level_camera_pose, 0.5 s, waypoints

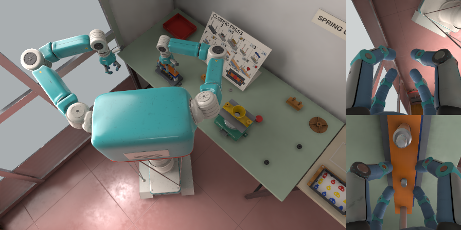R -100 1159 830, 2 100 3, -100 2 1, 44, tips 0 -28 123, 30 0 122, 0 30 122, -29 0 123. L -379 974 698, 0 100 0, 96 0 -27, 32, tips 0 23 123, 23 0 123, 0 -22 123, -23 0 123. Base. Camera 1258, -5 92 39, 100 6 0
R475790457502600503400502501044t500500500i500500500m500500500r500500500 L405743424500600500596500473032t500500500i500500500m500500500r500500500 B500500500

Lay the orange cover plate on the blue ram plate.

R475790457502600504400502501055t500495500i504500501m500505500r494500500 L405743424500600500596500473031t500500501
